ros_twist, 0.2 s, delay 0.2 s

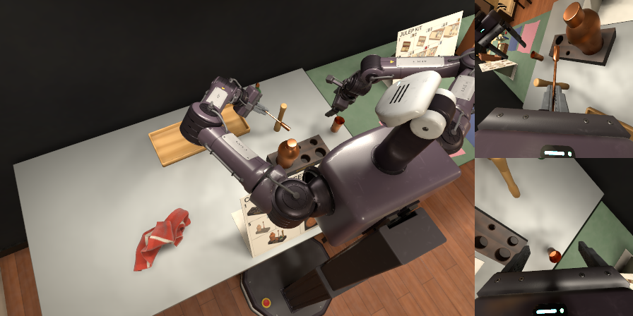R 468 -281 202, 34 -5 -94, 65 -71 27, 98. L 539 1 208, -25 -72 -65, -23 70 -68, 5. Base. Camera -97 488 1260, 41 -25 -88, -42 -90 6

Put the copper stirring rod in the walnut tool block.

right_twist: {linear: {x: 0.000, y: 0.000, z: 0.000}, angular: {x: 0.00, y: 0.00, z: 0.00}}
right_gripper: {position: 0.098}
left_twist: {linear: {x: -0.008, y: -0.065, z: 0.040}, angular: {x: -0.12, y: -0.48, z: -0.57}}
left_gripper: {position: 0.000}
cmd_vel: {linear: {x: 0.000, y: 0.000}, angular: {z: 0.00}}
